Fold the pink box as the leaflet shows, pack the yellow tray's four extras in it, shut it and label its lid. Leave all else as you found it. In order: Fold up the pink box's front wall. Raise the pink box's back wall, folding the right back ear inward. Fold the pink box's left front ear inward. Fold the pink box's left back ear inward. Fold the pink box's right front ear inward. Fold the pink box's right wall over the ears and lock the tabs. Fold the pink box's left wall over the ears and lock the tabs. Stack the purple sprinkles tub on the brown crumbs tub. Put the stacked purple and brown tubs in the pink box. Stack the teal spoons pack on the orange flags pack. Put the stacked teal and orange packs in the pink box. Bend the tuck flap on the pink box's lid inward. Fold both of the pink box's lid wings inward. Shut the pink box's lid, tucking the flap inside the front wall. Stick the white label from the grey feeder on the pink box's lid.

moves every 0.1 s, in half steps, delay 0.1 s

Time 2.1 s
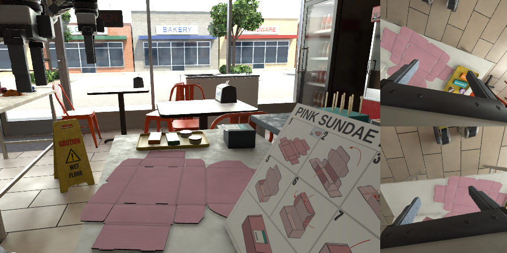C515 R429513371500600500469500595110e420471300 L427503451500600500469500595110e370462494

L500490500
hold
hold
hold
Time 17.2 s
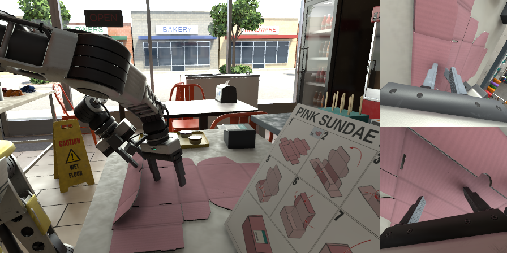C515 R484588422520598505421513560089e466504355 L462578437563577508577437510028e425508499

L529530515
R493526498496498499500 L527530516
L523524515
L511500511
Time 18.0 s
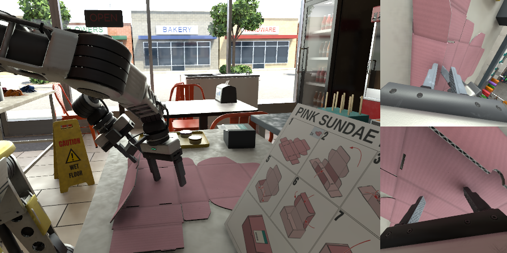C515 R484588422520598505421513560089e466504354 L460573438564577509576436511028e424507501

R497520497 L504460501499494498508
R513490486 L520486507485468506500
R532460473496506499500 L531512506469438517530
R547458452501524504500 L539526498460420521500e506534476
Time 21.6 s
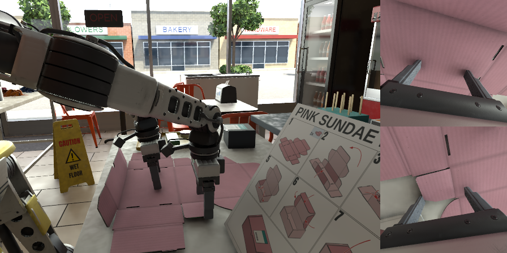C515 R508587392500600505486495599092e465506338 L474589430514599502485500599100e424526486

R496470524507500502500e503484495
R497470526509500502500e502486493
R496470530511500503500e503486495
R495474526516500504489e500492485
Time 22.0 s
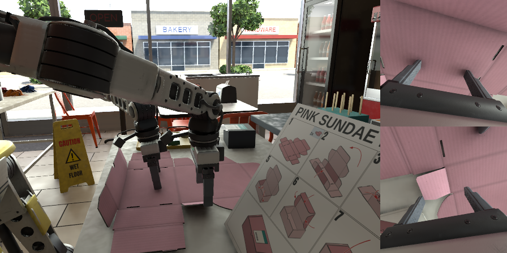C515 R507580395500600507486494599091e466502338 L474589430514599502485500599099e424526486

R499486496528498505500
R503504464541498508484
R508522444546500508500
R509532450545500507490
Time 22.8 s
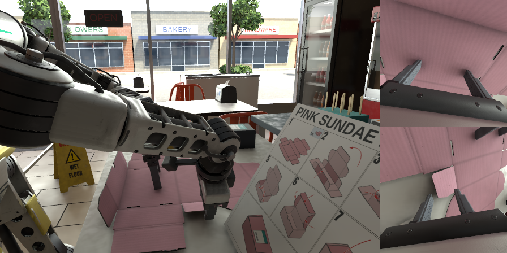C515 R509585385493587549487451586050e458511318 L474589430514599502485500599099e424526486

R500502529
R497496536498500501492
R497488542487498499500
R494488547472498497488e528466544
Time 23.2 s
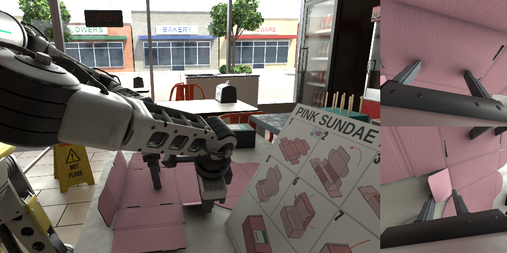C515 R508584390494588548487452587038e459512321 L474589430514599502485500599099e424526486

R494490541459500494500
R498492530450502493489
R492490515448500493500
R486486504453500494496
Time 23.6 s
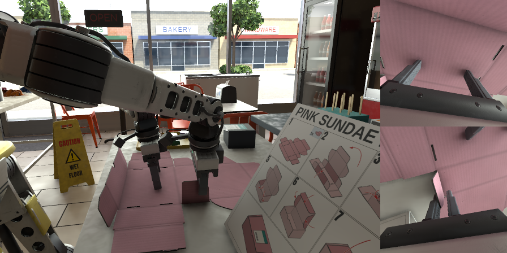C515 R506581399498598518486482597015e465504333 L474589430514599502485500599099e424526486

R489486499472500495500
R498492499489500499488
R501498498
hold
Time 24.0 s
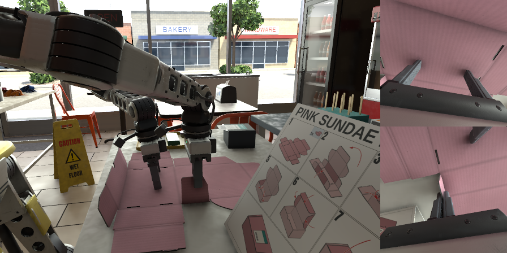C515 R504579399501600500486500599002e467500341 L474589430514599502485500599099e424526486

hold
R491490498
R476482496501498502504
R460478496e502476475
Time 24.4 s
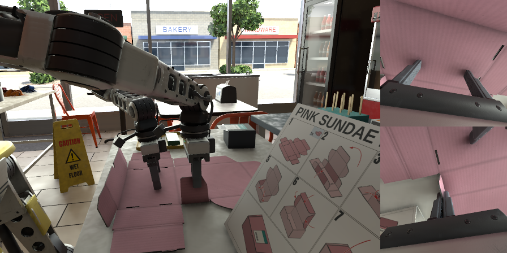C515 R503578398502600500486500599002e467500340 L474590430514599502486500599099e424526486

R449480495499498504504e499482473
R441490495e498490476
R437500496e496496476
R434512495e495504481
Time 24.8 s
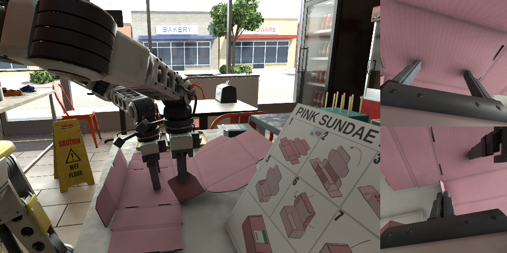C515 R493575396504600501487500599003e467496333 L474590429513599502486500599099e424526486

R439524496e497506488
R443534497e496516493
R449540497e497518495
R458542497
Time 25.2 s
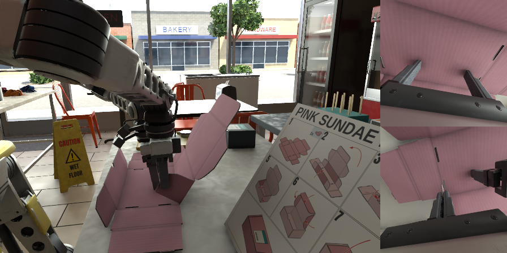C515 R483578395503600501487500599003e466497330 L474589429514599502486500599099e424526486

R467544499
R479544499
R490540501
R496530501
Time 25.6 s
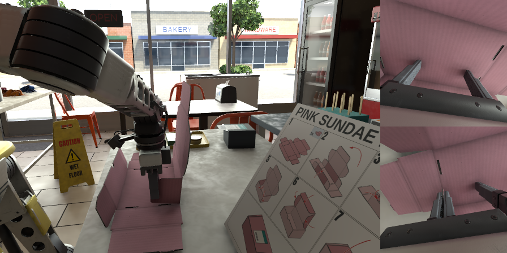C515 R477584394502600500486500599003e466500329 L474589429514599502486500599099e424526486

hold
hold
hold
R502528501499500504500 L499512502
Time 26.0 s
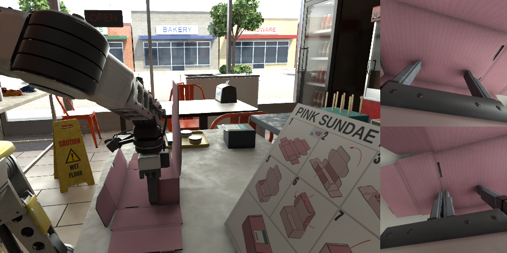C515 R476585394502600500486500599002e465501329 L474589429514599502486500599099e424526486

R502540499499502504500 L497492503500502500464
R501540498 L488464524
R497536497 L479434551498502501460
R497534497 L461426572492500502460e459460587
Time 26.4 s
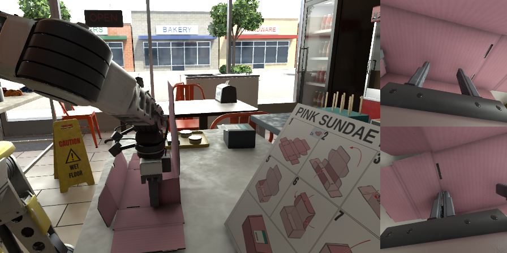C515 R477589394502600500486500599003e465503330 L472584433514599502487500599049e423525489

L445428579485502506460
L424436570480502511476
L403448555481502515500
L391468535490502515500
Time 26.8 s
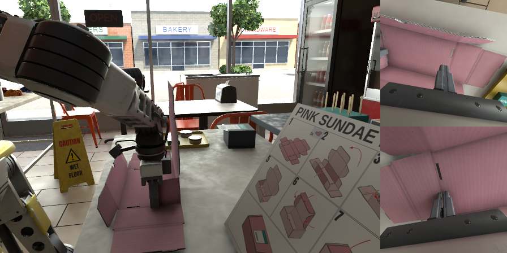C515 R477590394501600500486500599003e465503331 L457568448509599490487511599000e411517509

L386492516495502512500
L383516494
L389536480501500504500
L436558484e471518501
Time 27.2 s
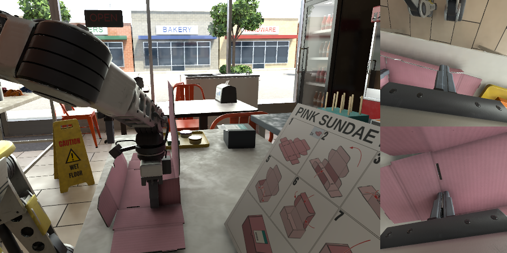C515 R477590394501600500486500599003e465503331 L432568450503599486487514598000e394514519

L486576495e488522493
L513578501e497526488
L525566508e502518491
L543538538
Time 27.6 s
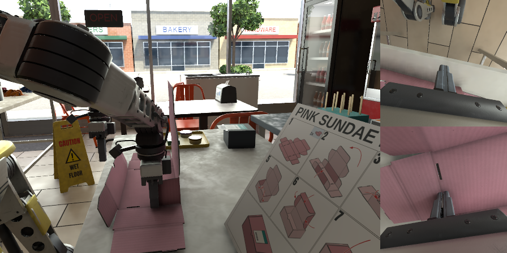C515 R477590394501600500486500599003e465503331 L428583449502599486487514598000e390519518

L562514568
L572504561
L575502534
L574500507
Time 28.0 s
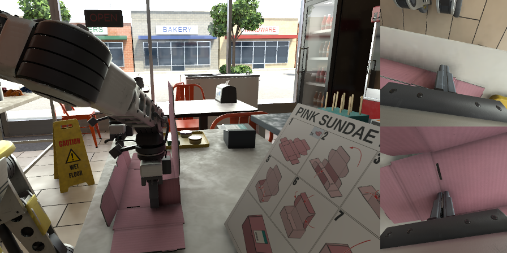C515 R477590394501600500486500599003e465503331 L441587461502599486487514598000e391517519

L569500486500500500500
L560500461
L548500446
L528500443
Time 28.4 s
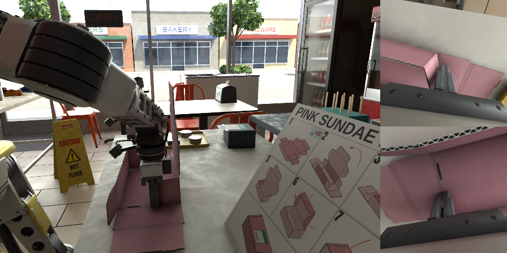C515 R477590395501600500487500599003e465503331 L455587456502599486487514598000e401520513

L511502447
L497502451
L488502456
L480502464e508506490
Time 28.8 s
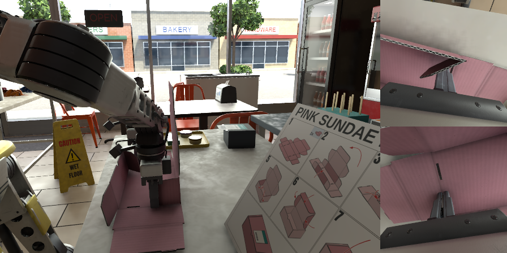C515 R477590395501600500487500599003e465503331 L457586444502599486487514598000e408523506

L478502473e503502495
L487500483
hold
hold
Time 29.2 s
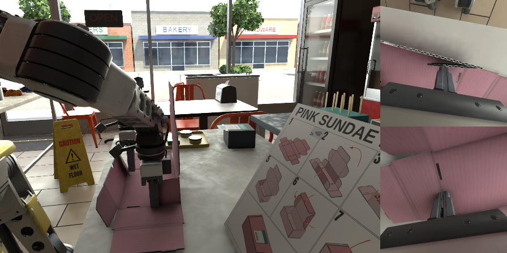C515 R477590395501600500487500599003e465503331 L453586439502599486487514598000e409524504

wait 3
L502504501
hold
L502504501
hold
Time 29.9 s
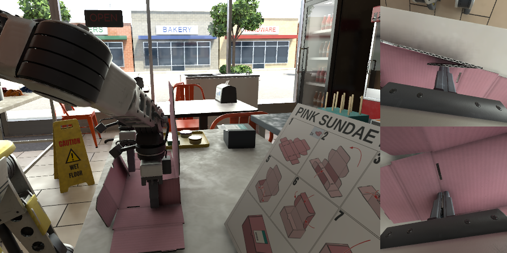C515 R477590395501600500487500599002e465503331 L453587440502599486487514598000e409525504

hold
L530488535498500492500
L556474570494502485500
L561464587492502471500
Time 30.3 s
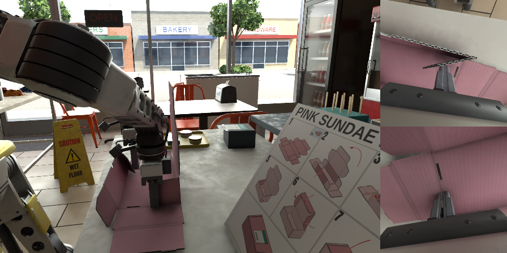C515 R477590395501600500487500599002e465503331 L457585445506599485488515598000e408523506

L554460587491502459500
L554452579492504448500
L561446566495504441500
L572448551497504441500
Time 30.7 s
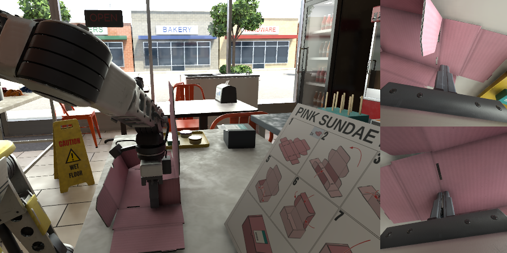C515 R477590395501600500487500599002e465503331 L469575463538590479497524597000e395516518

L581458538498504447500
L585486523502502460500
L585516506503500472500e531528477
L563546489502498485500
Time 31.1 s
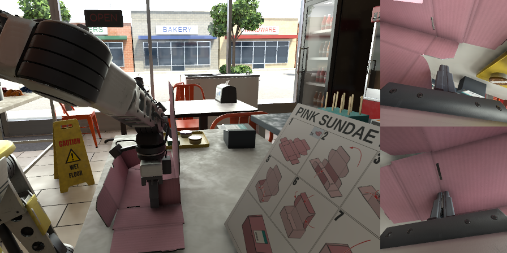C515 R477590395501600500487500599002e465503331 L486568470566571478508523597000e389515520

L534562481499498498500
L488550485496500516500
L449528495496500530500
L430524488497498544500
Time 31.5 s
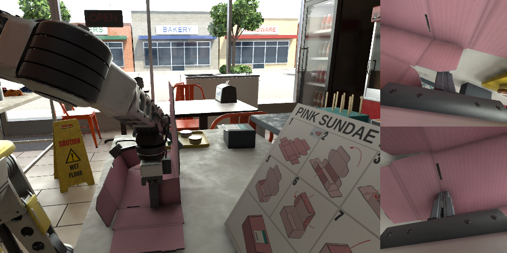C515 R477590395501600500487500599002e465503331 L489578467564573477507524597000e395521515

L428530470499498552500
L441528451507496550500
L461520440513494542500
L480512439515492527500e559512459
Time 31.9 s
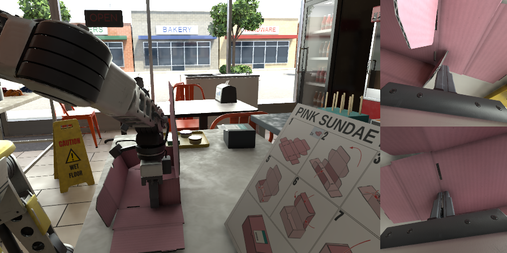C515 R477590395501600500487500599002e465503331 L475583460535592481496522597000e398519515

L496508445516494512500
L508508444514496505500
L524506450513498503500
L533506460
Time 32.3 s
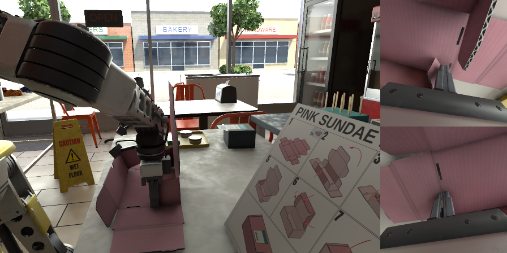C515 R477590395501600500487500599003e465503331 L475585448527596493490510599000e410522506

R495522495 L534500472502500499500
R495510497500500508500 L511468489501498498500
R495498497499500513500 L484432500503498495524
R495496497499500511500 L453424519507498488500
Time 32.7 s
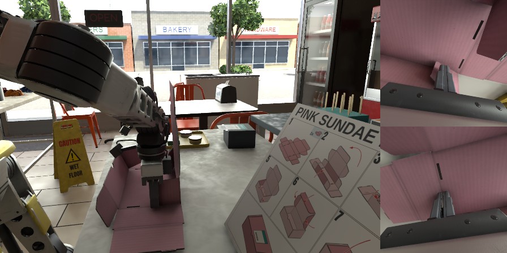C515 R477589394498600500486500599003e465503331 L478580443528596496489507599000e417523499

R498498501499500504500 L437440534511498478527e459476555
R498500501 L437480544512496476500e446488552
L447520543511496478500
R500502500 L459554525506498482500
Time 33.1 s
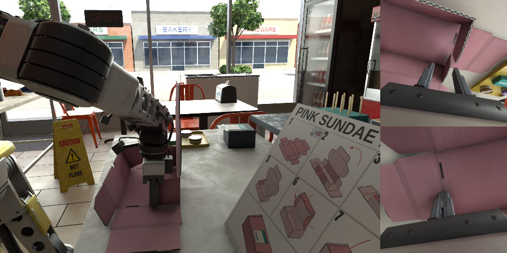C515 R477589394495600499487500599002e465503331 L466571450542591504487501599042e408519509

R500504500 L471570506503500487500
R500516500500500494500 L487564499502500493500
R500528500501500489500 L504546501
R498526499500500494500 L519526503
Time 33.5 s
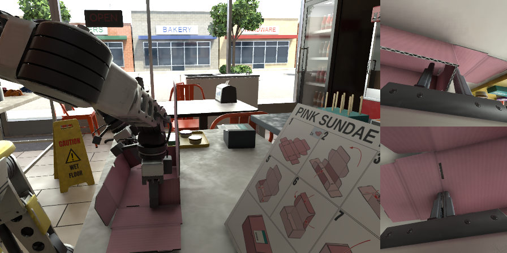C515 R477590394499600500487500599003e465503331 L461584452550587507487500599042e400524511

R499524498 L530514502500500500494
L533506501
L532506504498500501494e517494495
L532510504
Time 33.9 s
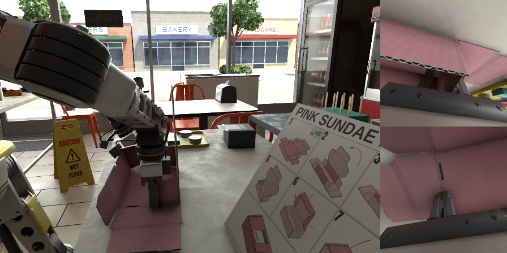C515 R477590394500600500487500599003e465504331 L467587453550586507487500599030e401525509

R499522498 L532512504500500500488
R498510499499496504500 L525510500
R498498501499496511500 L518510499501502496481
R497494503
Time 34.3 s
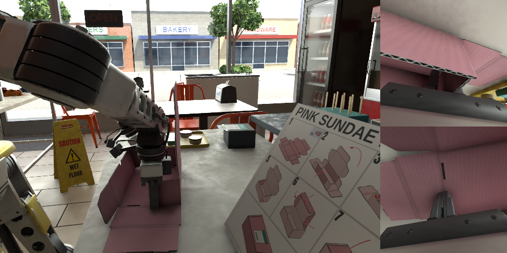C515 R477590394498600500488500599003e465504330 L471587453548587507487500599008e405524508

hold
hold
R495500505501496502500
R495500505
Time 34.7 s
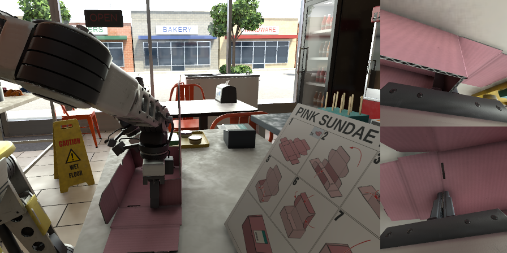C515 R477589393496600499488500599003e465504330 L472587454548587504489501599003e404524509

hold
hold
R500514506501506496500 L499506496503504497511
R502526508501514489500e501506510 L495504495503512497540
R501524504500512494500 L490502501503508497533
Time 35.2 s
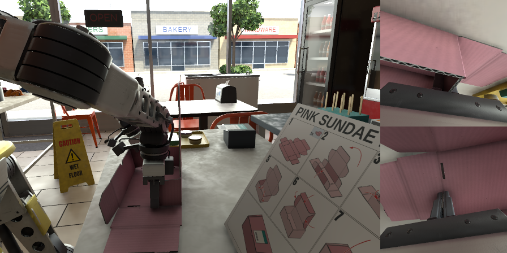C515 R477590394497600500490500600003e465504330 L472587453549587503492501600011e404523509

L491502506501502498523
R501524502501502498500 L497502505
L503502505
L516502504
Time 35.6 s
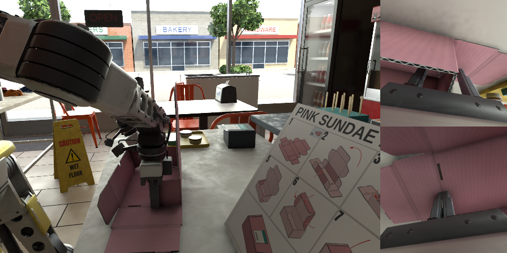C515 R477590394499600500495500600003e465503331 L470587454549587502496500600064e403523510

L528504503
L529506500
L525506500500500500496
L520506499
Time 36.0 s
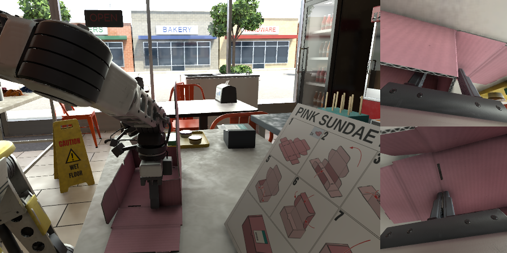C515 R477590394499600500495500600003e465503331 L474587454550587502495500600064e405523509

R501520502 L516506498500500500476
R502510501501502504500 L510504497
R502498501501502510500 L503502497500500500482
R501496502 L501502498
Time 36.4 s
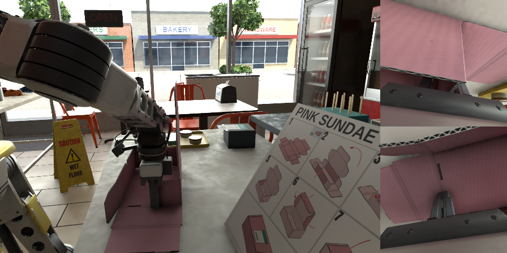C515 R477590394499600500495500600003e465503331 L477588454550587502495500600036e406524508

R500498500
L499502498
L499502498499500498482
hold
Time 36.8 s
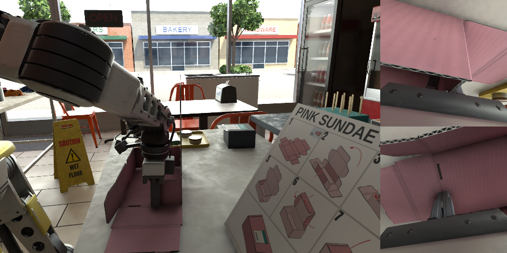C515 R477589394495600500495500600002e465503331 L477588453550587502495500600018e407524507

L498504501
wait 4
R500500500
hold
hold
R502496499500500494510
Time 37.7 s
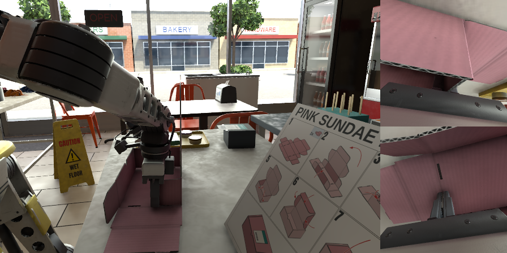C515 R477589394495600500495500600002e465503331 L477588453550587502495500600002e407524507

R505492505501500487540
R510490528501500489540
R511488551500500494529 L500504500500500500500
R514488560500500477500
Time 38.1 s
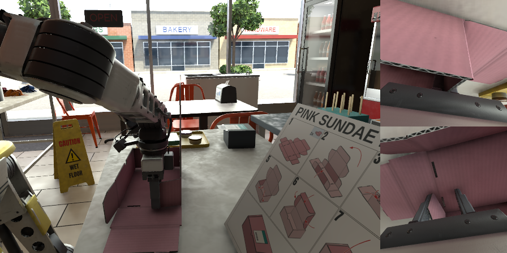C515 R479587398501600500495500600065e466503332 L477588453550587502495500600002e407524507

R514492560502500460500
R515494556501500467500e505496550
R522496552501500481500e503498549
R532500541e500500539
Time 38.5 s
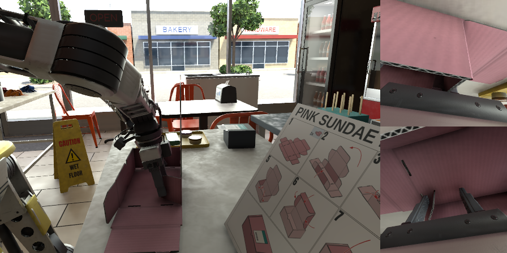C515 R482585411523597501495500600070e467502343 L477588453550587502495500600002e407524507

R535502532501500498500
R524500519
R499500504501500502500
R457498485500500508500
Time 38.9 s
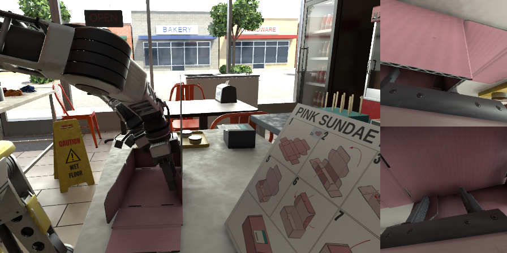C515 R487585417524597501496500600070e467503351 L477588453550587503495500600002e407524507

R418492466500498515500
R412478449503498520500e502484437
R423462438506500523494
R446444423509500525500
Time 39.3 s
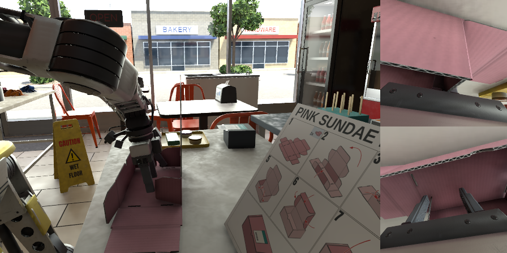C515 R472582408513599503495498600070e467501342 L477588453550587502495500600002e407524507

R465430414512500522494
R461434417514498515500
R446446431512498507494
R423468460e475486447
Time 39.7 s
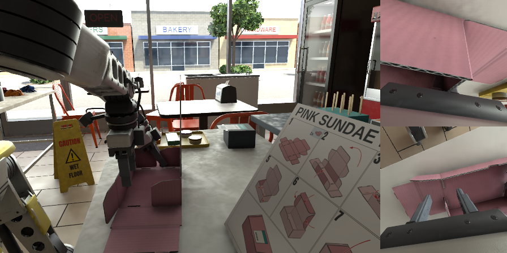C515 R462568391500599512495488599052e463494318 L477588453550587502496500600002e407524507

R408490487501502502494e494498487
R418516510
R439538520500500500494
R467562515
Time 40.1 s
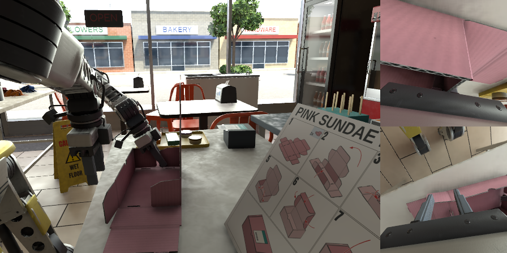C515 R444568389500599514496486599040e460494313 L477588453550587502496500600002e407524507

R489576507500500500494
R500576500
R505562495500500500494e495526503
R529538468e488496472
